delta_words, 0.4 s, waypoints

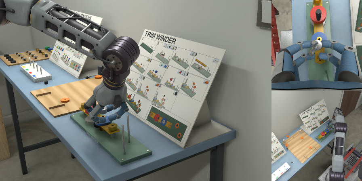R -116 447 979, -27 87 42, 87 3 50, 20, tips 18 -18 131, 18 19 132, -18 13 129, -18 -12 129. Base. Camera 1335, -2 35 94, 100 4 0

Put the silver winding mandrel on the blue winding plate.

R left 2 down 18 away 21 tipaway 1 ccw 14 tipright 2 close 15t500505498i499494497m500499500r500501499 B500500500
